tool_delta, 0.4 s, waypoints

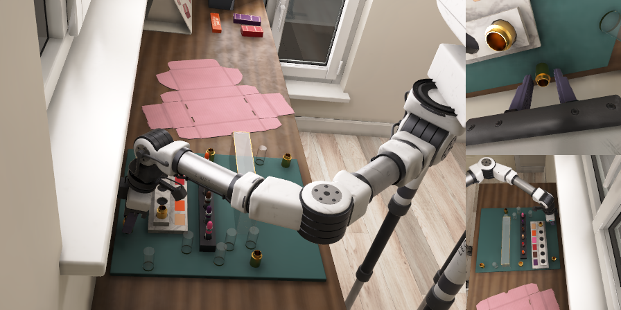R -121 877 800, -22 97 -2, 8 0 -100, 36. Base. Camera 1723, 8 63 77, 99 -13 0

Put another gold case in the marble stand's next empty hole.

R500500502500500500464
